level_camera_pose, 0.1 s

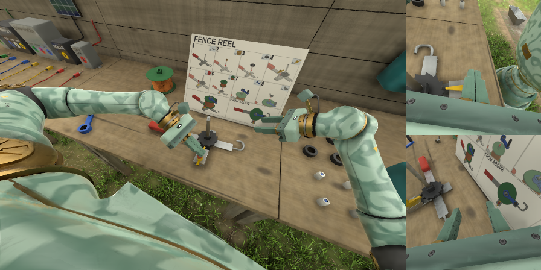R 210 365 318, -63 58 52, 64 0 77, 48. L -7 382 215, 69 56 -46, -56 0 -83, 0. Base. Camera 454, 0 80 60, 100 0 0
R552591330437558552564500577048 L498595304569556454444500417000 B500500500

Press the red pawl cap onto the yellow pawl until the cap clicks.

L498595304567559455444500417005
